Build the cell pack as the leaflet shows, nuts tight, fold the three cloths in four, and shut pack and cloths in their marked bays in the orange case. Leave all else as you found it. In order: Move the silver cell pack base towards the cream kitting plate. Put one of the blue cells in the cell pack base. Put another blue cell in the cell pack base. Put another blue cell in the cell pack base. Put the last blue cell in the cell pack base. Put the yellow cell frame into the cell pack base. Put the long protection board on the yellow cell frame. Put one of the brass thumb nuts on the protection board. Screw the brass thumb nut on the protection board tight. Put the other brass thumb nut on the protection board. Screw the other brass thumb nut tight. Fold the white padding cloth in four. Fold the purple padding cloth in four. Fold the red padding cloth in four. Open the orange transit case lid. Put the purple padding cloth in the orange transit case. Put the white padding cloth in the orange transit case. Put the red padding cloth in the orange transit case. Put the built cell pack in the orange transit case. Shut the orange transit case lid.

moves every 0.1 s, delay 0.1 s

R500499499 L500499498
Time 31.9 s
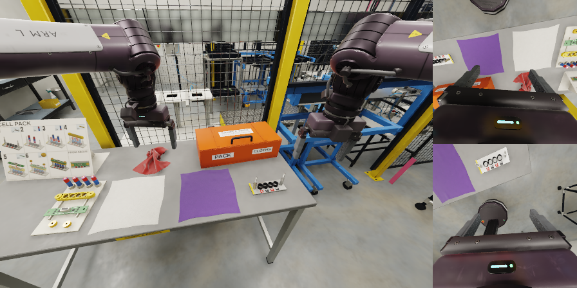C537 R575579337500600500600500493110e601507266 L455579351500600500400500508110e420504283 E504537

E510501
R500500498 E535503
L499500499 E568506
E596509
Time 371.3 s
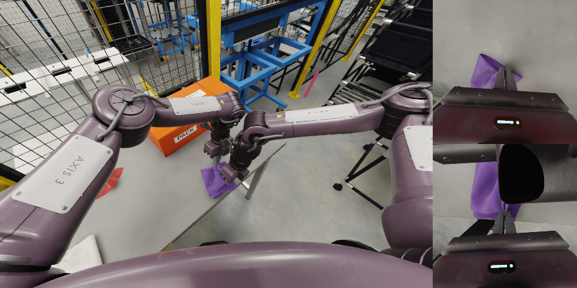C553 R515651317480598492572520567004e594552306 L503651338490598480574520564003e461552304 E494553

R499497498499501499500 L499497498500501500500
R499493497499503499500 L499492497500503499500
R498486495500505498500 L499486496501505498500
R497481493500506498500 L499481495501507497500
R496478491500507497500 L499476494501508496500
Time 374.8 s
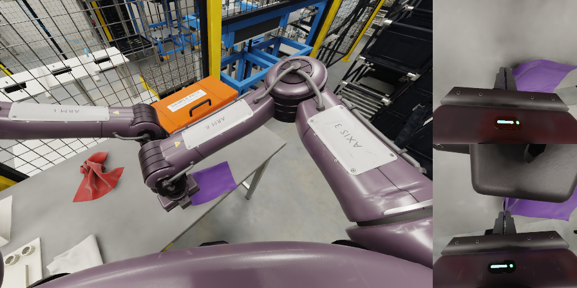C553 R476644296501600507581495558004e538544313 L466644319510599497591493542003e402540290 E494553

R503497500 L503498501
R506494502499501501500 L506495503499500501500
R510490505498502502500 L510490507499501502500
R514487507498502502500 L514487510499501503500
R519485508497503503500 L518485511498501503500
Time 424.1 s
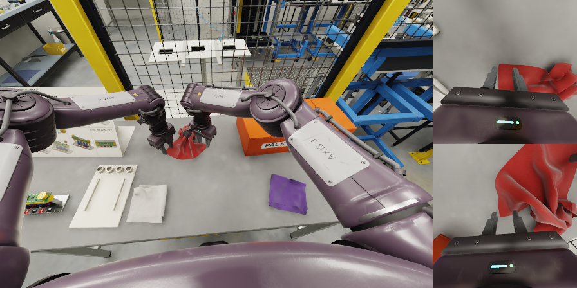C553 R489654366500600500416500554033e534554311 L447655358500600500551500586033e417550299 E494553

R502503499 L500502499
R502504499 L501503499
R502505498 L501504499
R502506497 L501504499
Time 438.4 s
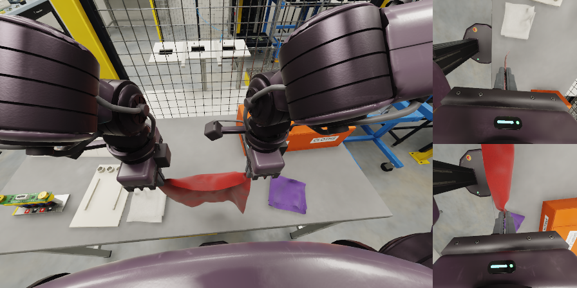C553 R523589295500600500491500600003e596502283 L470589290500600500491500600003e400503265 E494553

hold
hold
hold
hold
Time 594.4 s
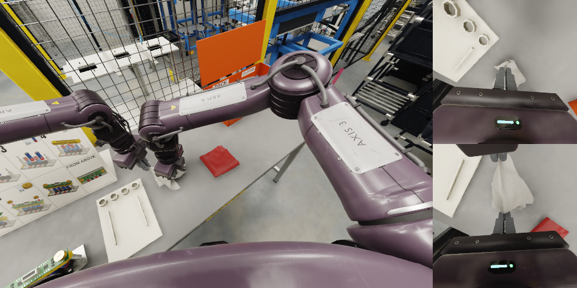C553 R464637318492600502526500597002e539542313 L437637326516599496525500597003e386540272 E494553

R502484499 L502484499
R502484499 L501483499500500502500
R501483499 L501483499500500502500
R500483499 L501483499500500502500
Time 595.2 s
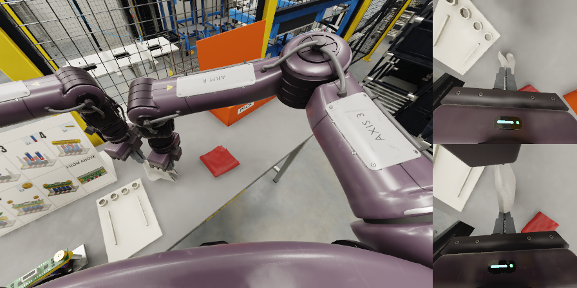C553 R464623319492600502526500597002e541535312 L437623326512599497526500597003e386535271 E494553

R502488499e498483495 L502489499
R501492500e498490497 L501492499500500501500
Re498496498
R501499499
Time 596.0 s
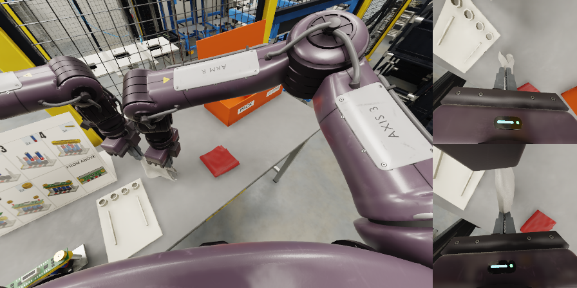C553 R464619319492600502526500597002e541529310 L437619326510599497526500597003e386533271 E494553

hold
R502499499
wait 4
R503499499500499500500 L503499498
R505499498 L505498497500499500500
R509499498501498500500 L508498497500498500500
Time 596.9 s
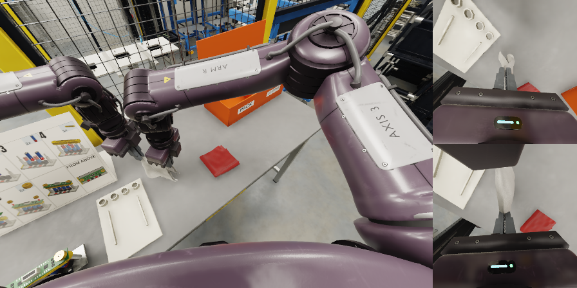C553 R465619319492600502525500597002e541529310 L438619325510599497525500597003e386533271 E494553

R513498499501497500500 L511498496500498500500
R517498499500496500500 L516498495500497500500
R520497498500495500500 L519498494500495500500e506496507
R523497498500494500500 L522497493500494500500
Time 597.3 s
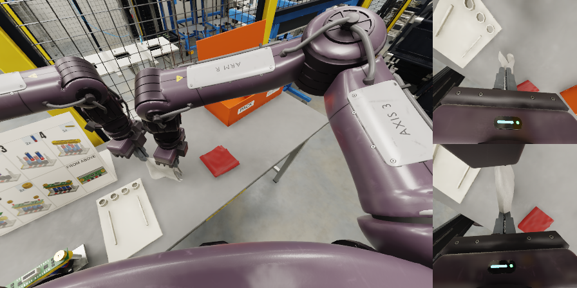C553 R470618318492600502521500598002e546528311 L443618324511599498521500598003e387533272 E494553

R526497498500494500500 L524496491500494501500
R529497497499493500500 L526496491500494500500e511495511
R530496498499492500500 L528496491500493500500e513489511
R531496498500492500500 L529496491500492500500e516490513
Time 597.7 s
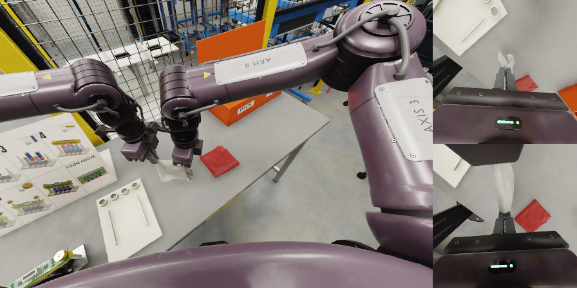C553 R482617318492600501510500599002e557527312 L454617321510599499511500599003e391531275 E494553

R532496497500492500500 L530496491500492500500e516494514
R532496497500491500500 L531496490500493500500
R532496498500491500500 L531497490500492500500
R532497498500492500500 L531497490500492500500
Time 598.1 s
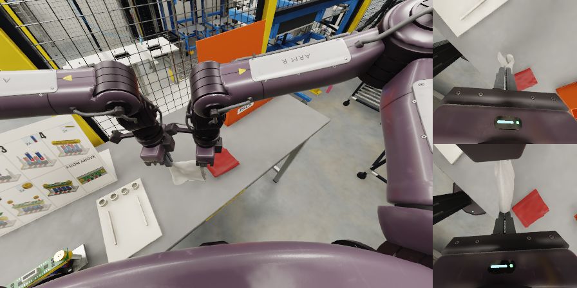C553 R497616317491600500496500600002e573525309 L468616317510599500497500600003e398527283 E494553

R533498498500492500500e528497491 L531497490500492500500
R533498498500491500500e528496489 L531498490500492500500
R533498497500491499500 L532499490500492500500
R533499497500492499500 L532499490500492501500
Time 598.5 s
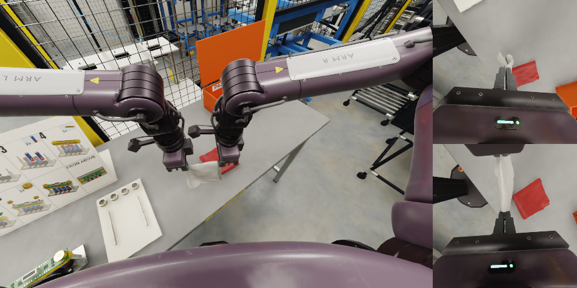C553 R509615317491600499484500599002e583524306 L480615313510600501487500599003e405527288 E494553

R532500498500492500500 L531499490500492501500
R530500498500492500500 L530500491500492500500e526498513
R528499498500492500500 L528500491500493500500
R526499498500492499500 L526499491500493500500
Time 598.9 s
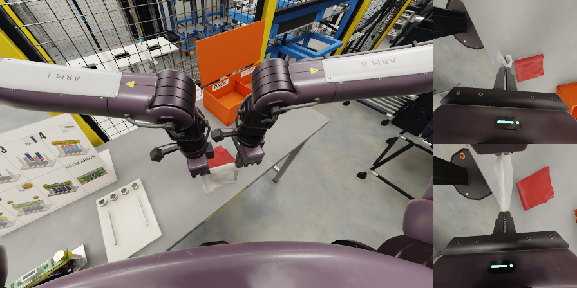C553 R523615316491600498472500596002e596525300 L494615309509600502474500597003e416526294 E494553

R525499497500493499500 L525499491500493500500
R522499497500494500500 L523499492500494500500
R519499498500495500500e514501488 L522500493500494500500
R516499499500495499500e510499491 L519500494500495500500
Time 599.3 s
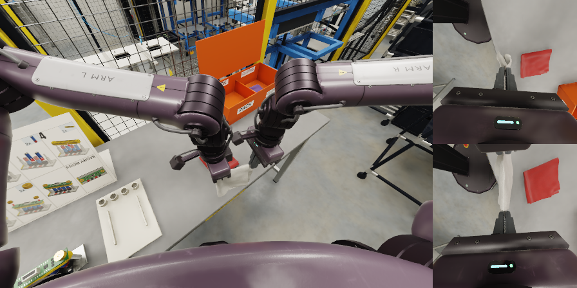C553 R534615315491600497462500592002e607526292 L506615306508600503464500593003e429527299 E494553

R512500498500496499500e508501493 L516499494500496500500e519493502
R508500498500497500500 L513499495500496500500e517489499
R505499499 L510499495501497500500e513492499
R502499499 L507499496500498499500e508498500
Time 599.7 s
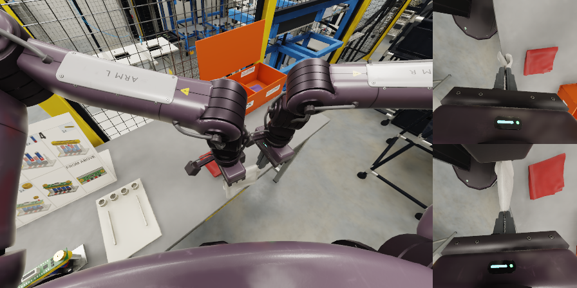C553 R538615315492600496457500591002e609527290 L512615304508600503459500591003e435524299 E494553

R500499499 L504499498500498499500e505499500
Le503500500
hold
hold
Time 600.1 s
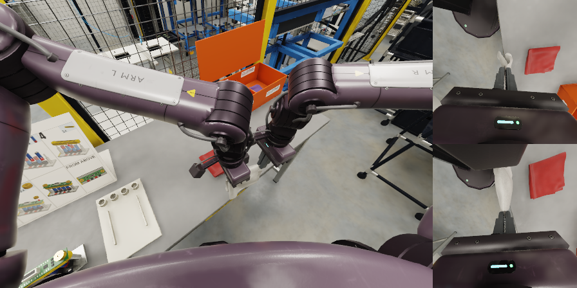C553 R539615315492600496458500591002e610527289 L514615304508600504457500590003e438523299 E494553

hold
hold
hold
R497499499 L498500498
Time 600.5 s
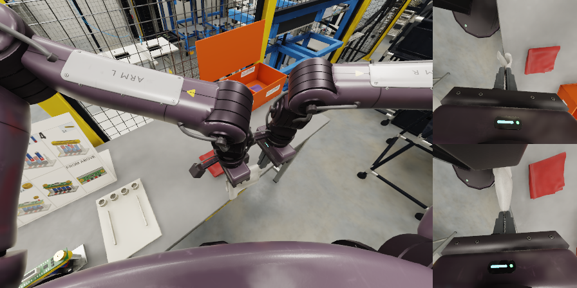C553 R539615315492600496458500591002e610527289 L514615304508600504457500590003e438523299 E494553

R496499499
hold
hold
hold
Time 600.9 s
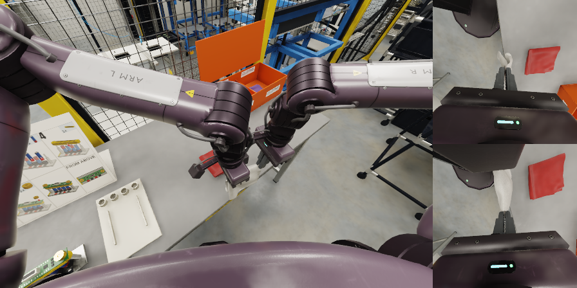C553 R538615315492600496458500591002e609527290 L514615303508600504457500590003e438523299 E494553

hold
L499499499
B502497501
B507492502
B512487504
B516482506
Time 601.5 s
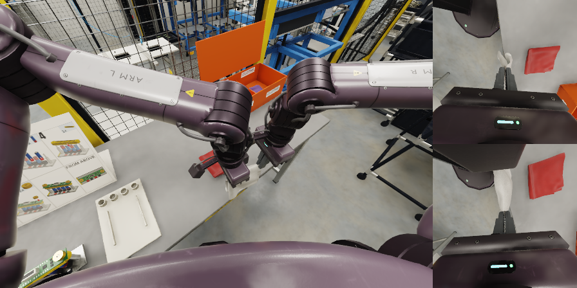C553 R539615316492600496458500591002e610527291 L514615304509600504457500590003e438523300 E494553

B520477507
B525472508
B529468510
B533464511
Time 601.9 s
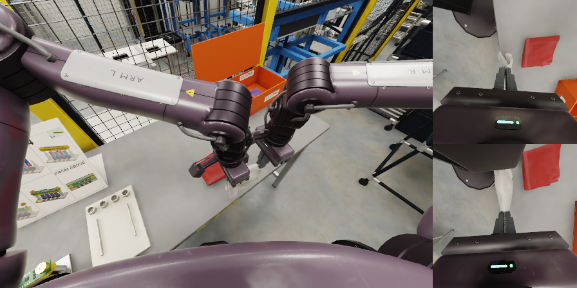C553 R539615316492600496458500591002e610527290 L514615304508600504457500590003e438523300 E494553

B535460512
B538457513
B541454514
B544452514
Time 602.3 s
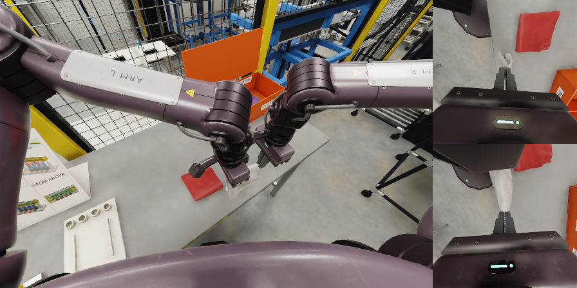C553 R539615316492600496458500591002e610527290 L514615304508600504457500590003e438523300 E494553

B545450515
B546449516
B547448516
B548447516
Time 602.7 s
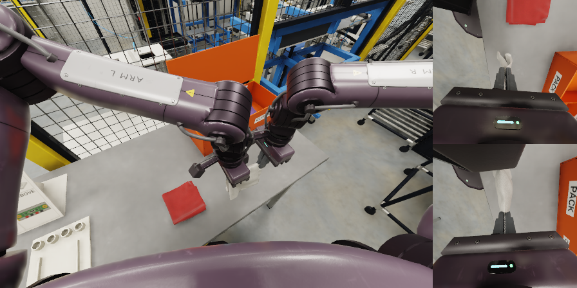C553 R538615315492600496458500591002e609527290 L514615304508600504457500590003e437523299 E494553

B547447516
B546448516
R499499498 B545450515
B544452515
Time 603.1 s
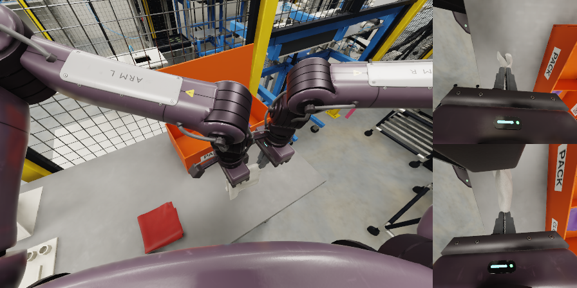C553 R538615315492600496458500591003e611527293 L514615303508600504457500590003e439523301 E494553

B542454514
B539457514
B536460512
B532464511
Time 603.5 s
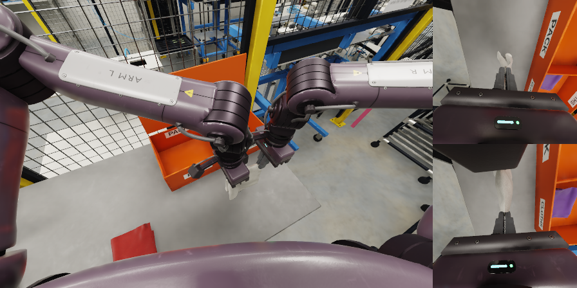C553 R538615315492600496457500591003e609527289 L513615303508600504457500590003e437523299 E494553

B529468510
B525472508
B521476507
B516482506
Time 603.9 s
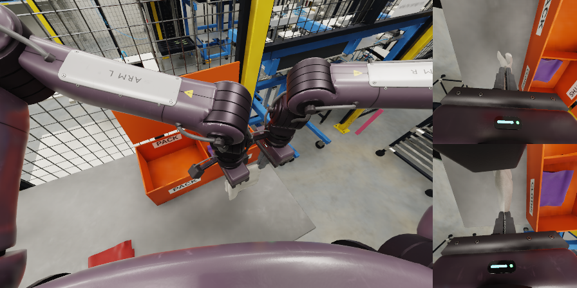C553 R538615315492600496458500591003e610527291 L513615303508600504457500590003e438523300 E494553

B511487504
B507492502
hold
hold
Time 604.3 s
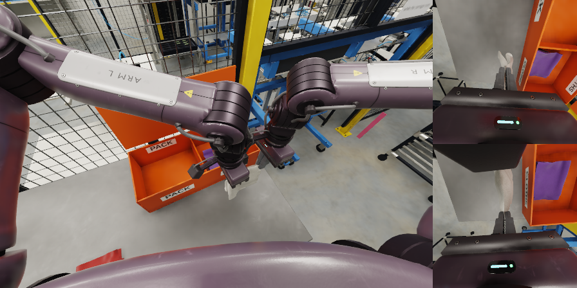C553 R538615314492600496458500591003e609527289 L513615303508600504457500590003e436523299 E494553

hold
hold
hold
hold
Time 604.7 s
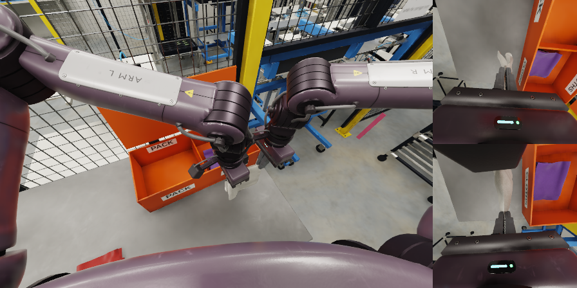C553 R538615315492600496457500591003e610527290 L514615303508600504457500590003e438523300 E494553

hold
hold
hold
hold
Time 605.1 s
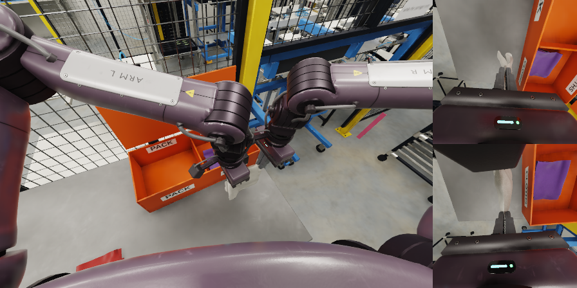C553 R538615315492600496458500591003e609527289 L514615303508600504457500590003e437523299 E494553

hold
hold
hold
hold
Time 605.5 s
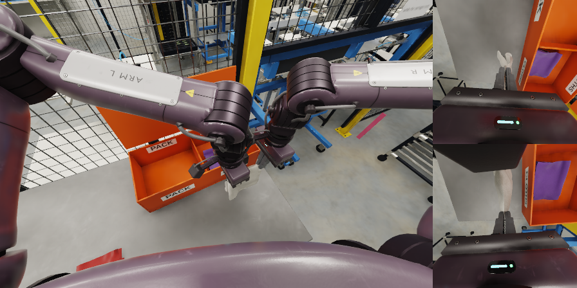C553 R538615315492600496458500591003e609527290 L514615303508600504457500590003e437523299 E494553

hold
hold
R498499501 L498499501
R497499504 L496499504
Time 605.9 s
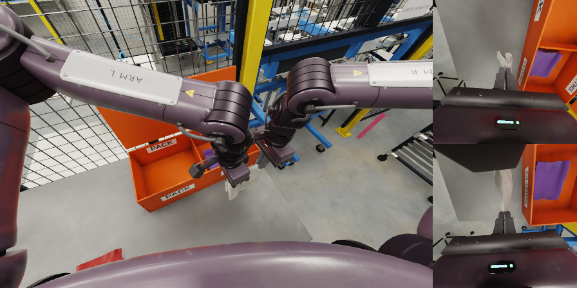C553 R538615315492600496458500591003e609527290 L514615303508600504457500590003e437523299 E494553

R494500508 L494500508
R492500512 L492500512
R491499516 L491500516
R490499518 L490500518
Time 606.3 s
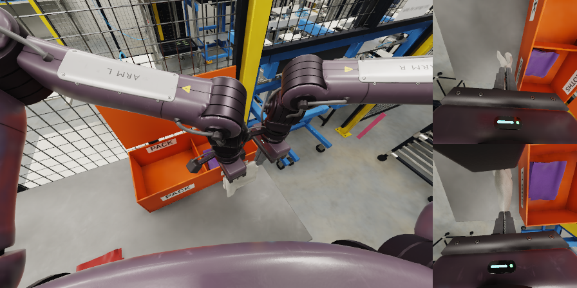C553 R536615320492600496458500591003e605526293 L511615308508600504457500590003e435524299 E494553

R490500518 L490500518
R491501517500500499500 L490501518500500500500
R491502517499500499500 L490502517499500500500
R490503518498500499500 L490503517498500499500
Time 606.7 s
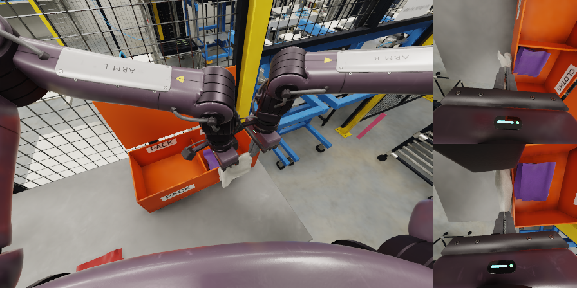C553 R533616327492600495458501591003e601526297 L508616316508600503457501590003e433524299 E494553

R490503518e479498513 L490504517498500499500e496502500
R490504516499500499500 L490505517498500499500
R492506514498500499500 L492506514
R493509512 L493509512499500499500
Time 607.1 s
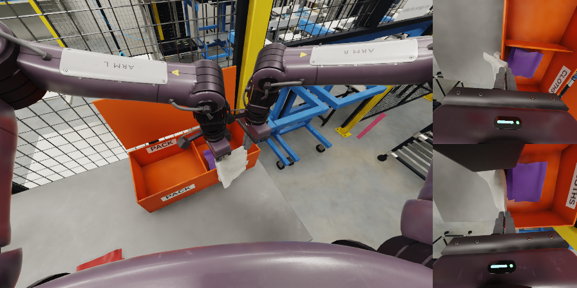C553 R529618336494600493458504590003e593525302 L504618324510600500458504590003e431525299 E494553

R494511509499500500500 L494511510499499499500
R496513507499500499500 L495513508499499499500
R496514506499500499500 L496514506499500499500
R496514506 L496513506
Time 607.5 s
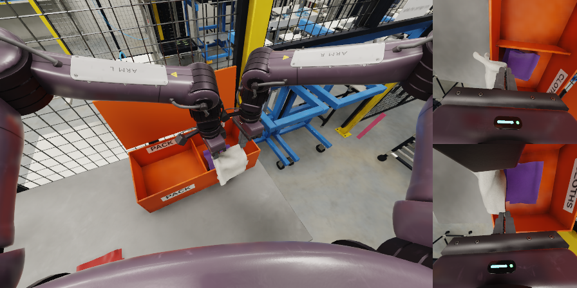C553 R526623340495599490458507590003e587528306 L501623329511599498457507590003e430529300 E494553

R496514506 L496514505499500500500
R496514505499500500500 L496514506
R497514505 L496514505
R497513505 L496514504
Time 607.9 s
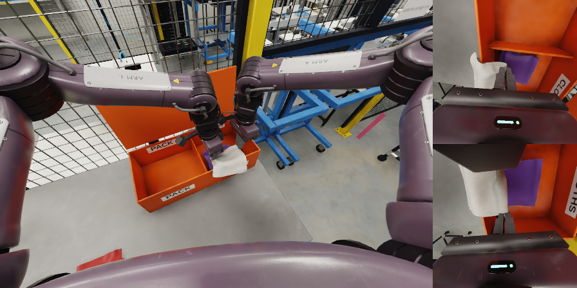C553 R525630344495599488458509590003e583532309 L500629332511599496457508590003e431533301 E494553

R497513504 L497513504500500499500
R497513504 L497513504e505506502
R497513504e487506505 L497513504
R496512505e486505505 L497511505
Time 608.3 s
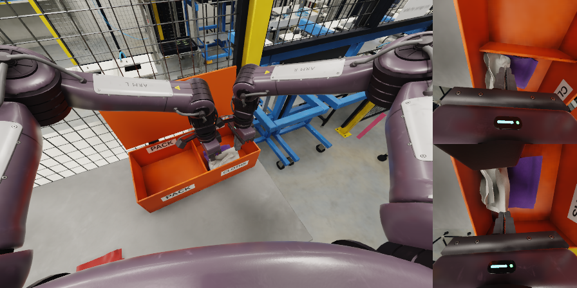C553 R524636346495599488458509590003e580535311 L499636334512599496457509590003e432536302 E494553

R496509507501500500500e490506504 L496510506501500500500
R495508507 L494509508501500501500
R495506508502500500500 L494506509501500501500
R495505509502500501500 L495505509502500501500
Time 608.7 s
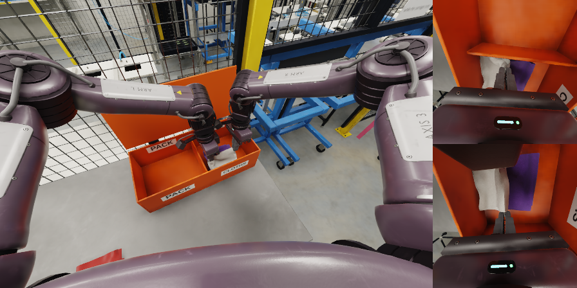C553 R522641349495599488458509590003e575537312 L497641338511599496457508590003e433538303 E494553

R494505509502499501500 L495505509
R495505509 L495505509502500500500
R495505509502500500500 L495505509502500500500
R495505508502500501500 L494505508502499501500
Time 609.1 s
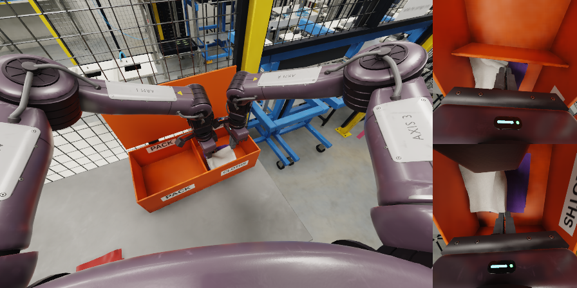C553 R520643354495599491457506590003e572539313 L495643342510599499458506590003e434540303 E494553

R496505507502500501500 L495505507
R496505507 L496506507502500501500
R496506507502500501500 L496506507
R496506507 L495505507502500501500
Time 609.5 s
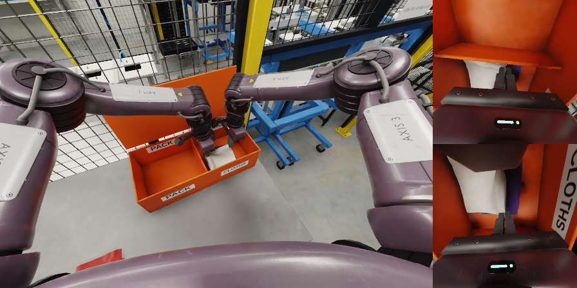C553 R518646358493600493457503590003e569542314 L493646347509600501457502590003e435542304 E494553

R496505506502500501500 L496505506
R496504505 L497504505501500500500
R498502503 L497503503501500500500
R499501501 L498501501
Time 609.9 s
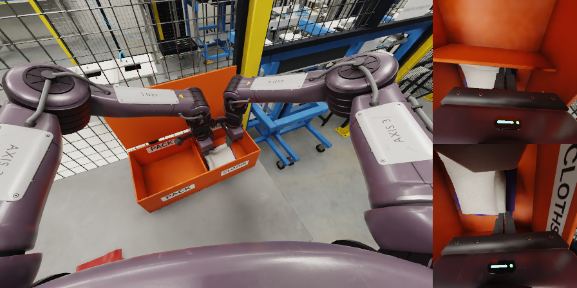C553 R516649362492600496457501590003e567544315 L492649350508600503457501590003e436543304 E494553

R499500500 L499500500
hold
hold
hold
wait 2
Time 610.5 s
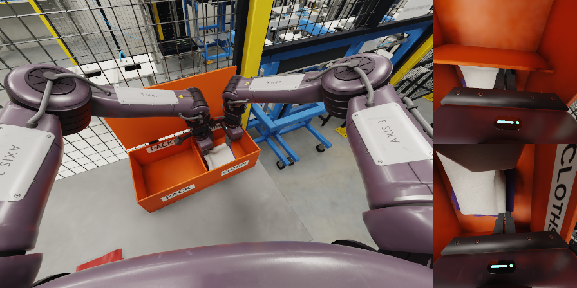C553 R516649362492600496457501590003e566545315 L491649350508600503457500590003e436543304 E494553

R501499499 L500499499
hold
R501499499
L500499499
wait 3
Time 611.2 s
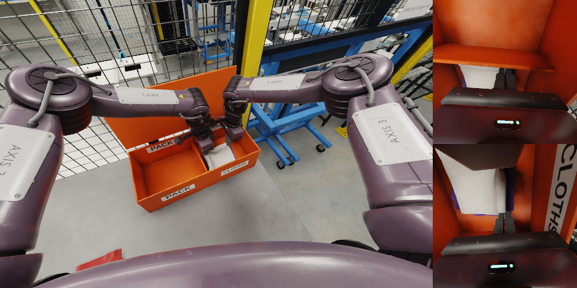C553 R516649362492600496457501590003e567544315 L491649350508600503457500590003e436543304 E494553

hold
R500500497 L500501498
R501501497501500500510 L500502498500500500510
R501502497501500500505 L501502497500500500504
R500501497500500500509 L501501497501500500509
hold
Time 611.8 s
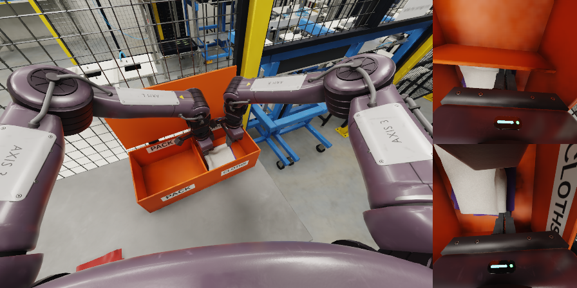C553 R517650362492600496457500590012e568545315 L492650350508600503458500591004e436544304 E494553

R500500498
hold
L499500498500500500497
L499500498500500500494
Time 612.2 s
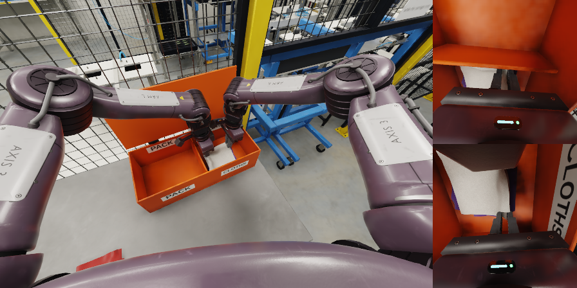C553 R517650361492600496457500590012e568545315 L492650350508600504457500590012e436544304 E494553

L499499499500500500494
L500499499500500500494
R499499499500500500507 L500499499500500500513
hold
R500499498
